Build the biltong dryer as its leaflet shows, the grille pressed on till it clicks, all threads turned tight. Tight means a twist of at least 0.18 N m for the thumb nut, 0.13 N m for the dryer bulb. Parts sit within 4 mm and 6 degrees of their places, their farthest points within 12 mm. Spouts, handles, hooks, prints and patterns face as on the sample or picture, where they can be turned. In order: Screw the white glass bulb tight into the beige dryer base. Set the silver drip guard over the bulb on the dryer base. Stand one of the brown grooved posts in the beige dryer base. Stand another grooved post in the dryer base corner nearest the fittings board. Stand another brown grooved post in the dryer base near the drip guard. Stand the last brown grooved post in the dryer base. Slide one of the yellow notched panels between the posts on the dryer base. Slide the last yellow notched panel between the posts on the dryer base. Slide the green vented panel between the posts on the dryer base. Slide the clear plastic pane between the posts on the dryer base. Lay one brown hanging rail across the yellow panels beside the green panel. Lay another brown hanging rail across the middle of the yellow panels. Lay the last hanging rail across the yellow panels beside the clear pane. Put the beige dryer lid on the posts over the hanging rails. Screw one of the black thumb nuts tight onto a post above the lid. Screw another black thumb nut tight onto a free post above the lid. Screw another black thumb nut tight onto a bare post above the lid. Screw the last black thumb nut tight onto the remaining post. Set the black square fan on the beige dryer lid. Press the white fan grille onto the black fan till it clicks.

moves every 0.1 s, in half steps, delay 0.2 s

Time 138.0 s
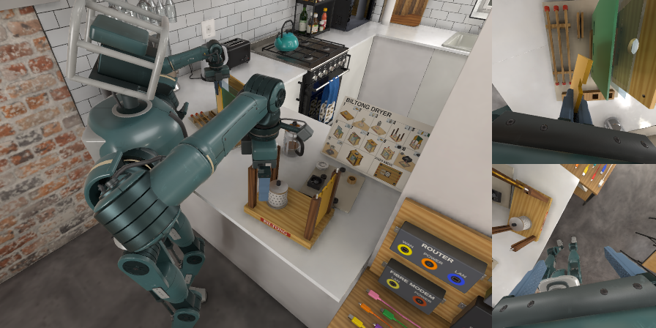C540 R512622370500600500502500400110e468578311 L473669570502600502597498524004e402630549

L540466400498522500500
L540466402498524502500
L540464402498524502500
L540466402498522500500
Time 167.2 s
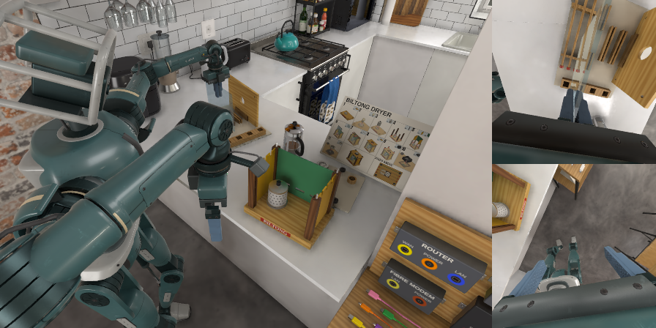C540 R489622345500600500502500400110e444578286 L475664555503600502581496558004e404626530

L539448405500494500500
L539450405498494500500
L541450406498496500500
L541450408500496500500
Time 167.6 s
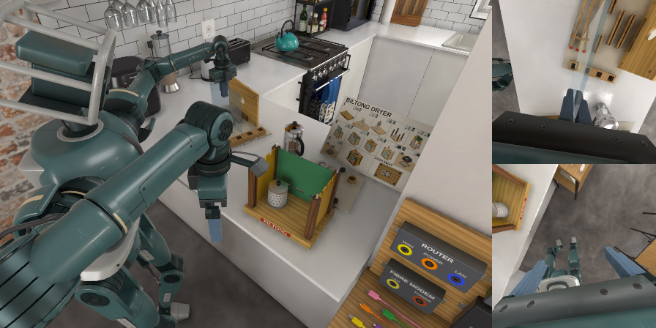C540 R489622345500600500502500400110e444578286 L483654536502600502578496562004e411624530

L541448408500494500500e559474490
L539448407500494502500e559470488
L539448407500494502500e564464483
L541450408498494500500e567468480
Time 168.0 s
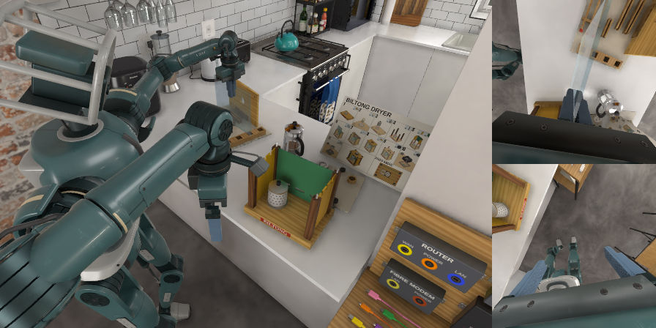C540 R489622345500600500502500400110e444578286 L492644516502600502576497565004e423619528

L541452408498494500500e570470474
L541458406500494500500e565460469
L542468404500494500500e559448464
L542478400500494500500e552444461
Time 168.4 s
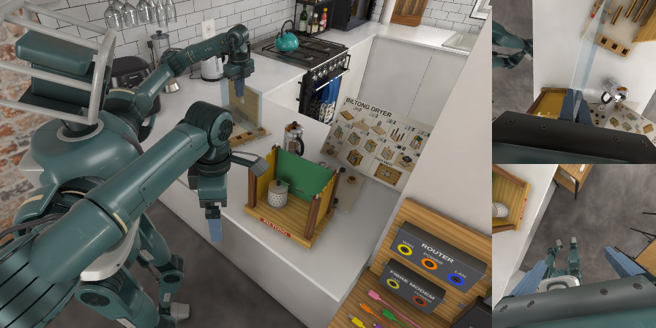C540 R489622345500600500502500400110e444578286 L501634497501600502573498569004e437611523

L543488398500494500500e553446455
L545490398500494500500e556454449
L545490398498494500500e561466444
L545492398498494500500e562472438
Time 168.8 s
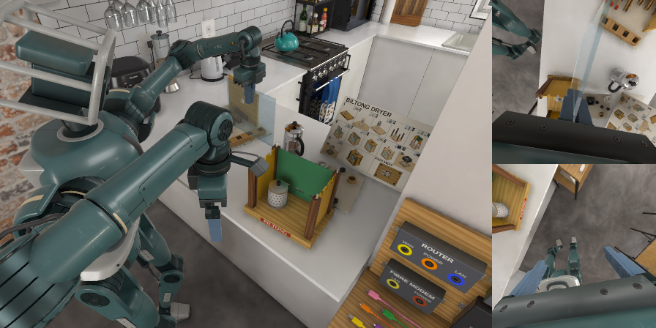C540 R489622345500600500502500400110e444578286 L510631476501600502569498572004e449600513

L543492398500496500500
L543492398500496500500
L543490398500494500500
L545492398498494500500
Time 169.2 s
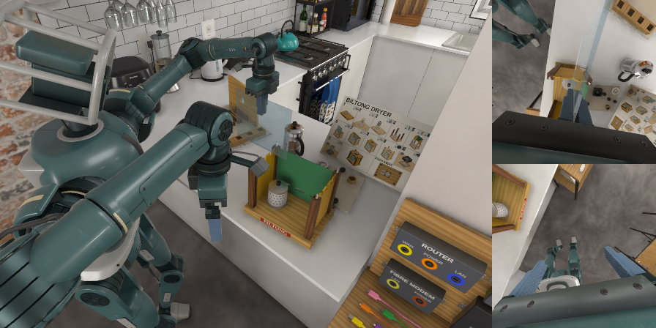C540 R489622345500600500502500400110e444578286 L519630454500600501567499575004e462595499

L545490398498494500500
L543492398500494500500
L542492402500492500500
L538496411500492498500
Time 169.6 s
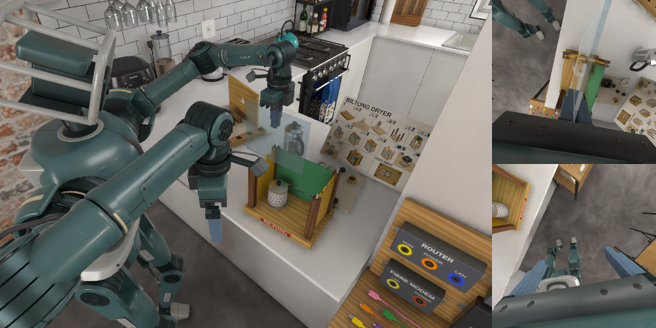C540 R489622345500600500502500400110e444578286 L527629435499600500563500577004e471593485

L524516445
L510538479500500500500
L502532500
hold
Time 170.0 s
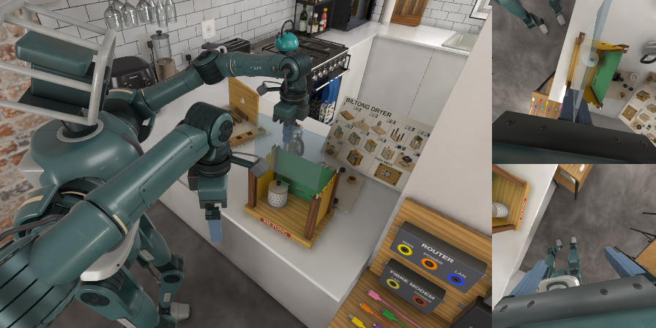C540 R489622344500600500502500400110e444578286 L534633420500600501560500580004e478595467

L498498500
hold
L498498502500502498500
L500502502500504498500
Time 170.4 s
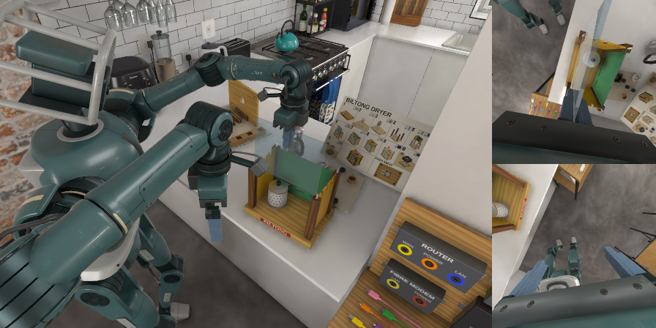C540 R489622345500600500502500400110e444578286 L534634420499600500561500580004e478595468

L500506500
L498508498
L498510500
L500510502
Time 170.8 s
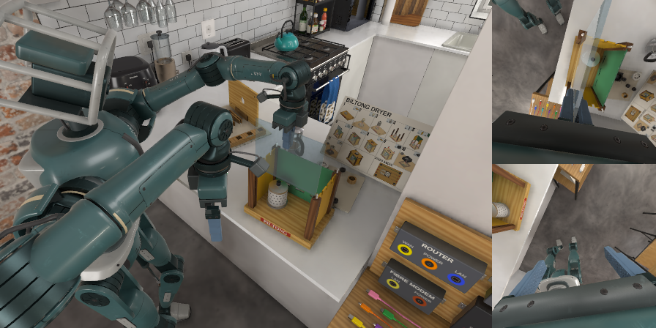C540 R489622345500600500502500400110e444578286 L534636420500600500562500578004e478596468

L500512502e499500504
Le497498504
L500506498
L502506498496498497500
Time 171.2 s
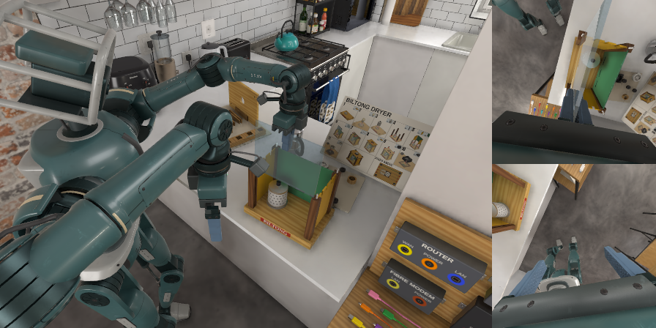C540 R489622345500600500502500400110e444578286 L533638420499600502562499578004e478596468

hold
hold
L500496498
L500490498
L502488500
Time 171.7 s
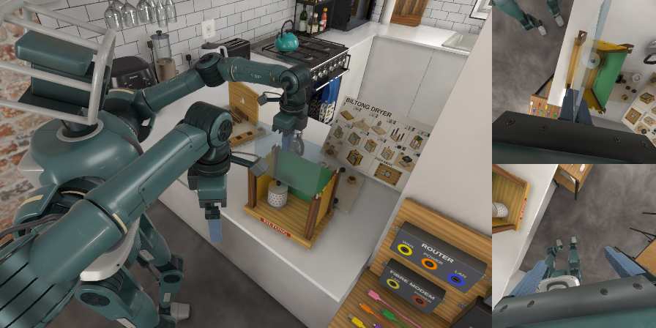C540 R489622345500600500502500400110e444578286 L533638420499600502562499579004e478596468

hold
hold
hold
L498498498
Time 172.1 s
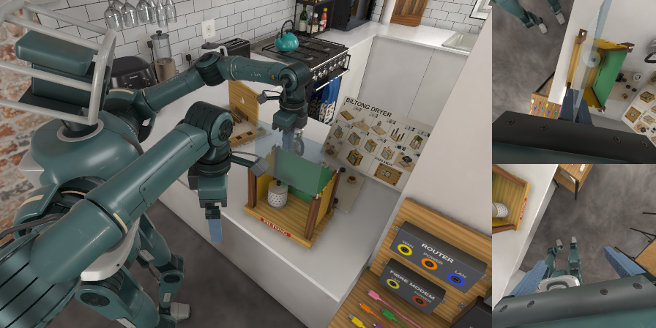C540 R489622345500600500502500400110e444578286 L534636420500600500561500579004e478596469

L498500500500498500500
hold
L500500500500500500500
L500506498500502500500
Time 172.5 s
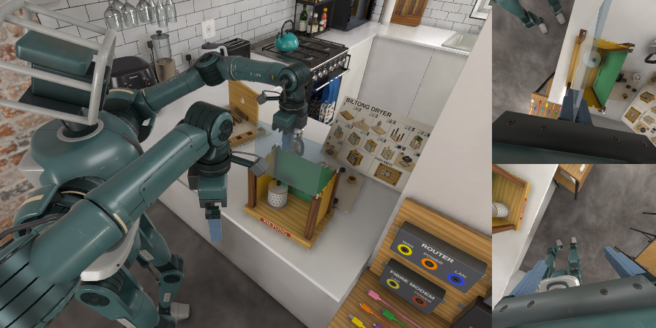C540 R489622345500600500502500400110e444578286 L533637420500600500561500580004e478596469

L500510498
L498508500
L498506502
hold
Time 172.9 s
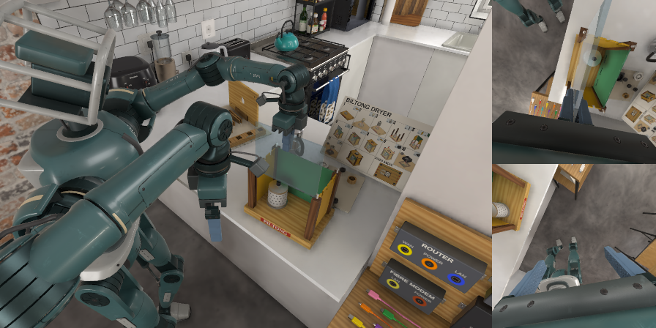C540 R489622345500600500502500400110e444578286 L534638420502600499561500579004e478596470

hold
L500496502
L500490502
L500488500
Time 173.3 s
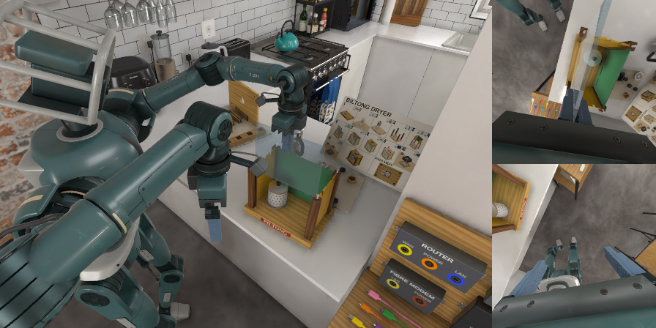C540 R489622345500600500502500400110e444578286 L533638420502600499561500579004e478596470

hold
L498494500500500500500
hold
hold
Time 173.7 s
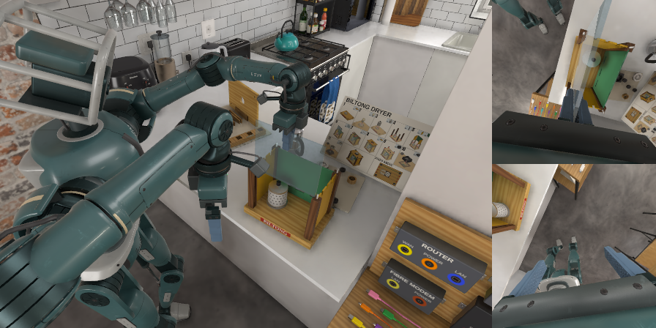C540 R489622345500600500502500400110e444578286 L533637420499600500561500579004e478596468

L500498500500498500500
hold
L500500500
L500502498
L500506500500502500500
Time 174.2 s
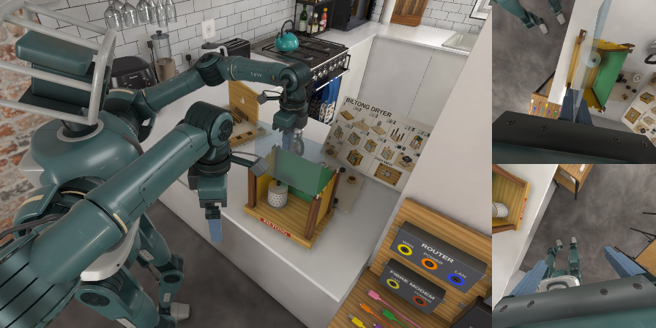C540 R489622345500600500502500400110e444578286 L533637420499600500561500580004e478596469

L500510500
hold
hold
L498498500
